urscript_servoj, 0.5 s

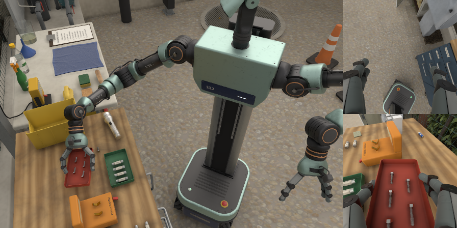R joints 11 53 83 -96 58 -135, 602 -458 933, 65 38 -66, 51 -86 1, 91, tips 0 -57 146, 12 48 147, -12 54 147. L joints 0 116 138 -98 62 -4, 433 369 1094, 41 15 -90, 49 -87 8, 126, tips 0 75 145, 12 -74 147, -12 -74 147. Torso joints 706. Camera 999 166 1948, -61 -30 -74, -43 90 -1
servoj([0.1913, 0.9188, 1.4424, -1.6796, 1.0109, -2.3502]) # right
rq_move(71) # right
set_thumb([0.000, -0.057, 0.146]) # right
set_index([0.012, 0.048, 0.147]) # right
set_middle([-0.012, 0.054, 0.147]) # right
servoj([0.0044, 2.0329, 2.4032, -1.7111, 1.0776, -0.0777]) # left
rq_move(0) # left
set_thumb([0.000, 0.075, 0.145]) # left
set_index([0.012, -0.074, 0.147]) # left
set_middle([-0.012, -0.074, 0.147]) # left
set_torso([0.706])

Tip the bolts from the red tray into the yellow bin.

servoj([0.1935, 1.0751, 1.5541, -1.8080, 1.0466, -1.8109]) # right
rq_move(101) # right
set_thumb([0.000, -0.042, 0.146]) # right
set_index([0.012, 0.041, 0.147]) # right
set_middle([-0.012, 0.037, 0.147]) # right
servoj([0.0041, 2.0320, 2.4030, -1.7119, 1.0779, -0.0779]) # left
